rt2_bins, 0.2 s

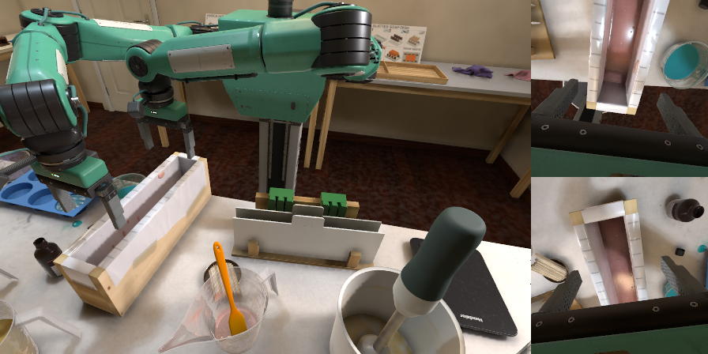R 686 -227 206, -1 -1 -100, -11 -99 1, 110. L 451 -196 211, 0 0 -100, -11 -99 0, 110. Base. Camera 971 159 582, -77 -16 -61, -22 98 2

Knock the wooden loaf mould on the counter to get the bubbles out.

0 128 130 123 128 128 128 0 128 128 122 128 128 128 0 128 128 128
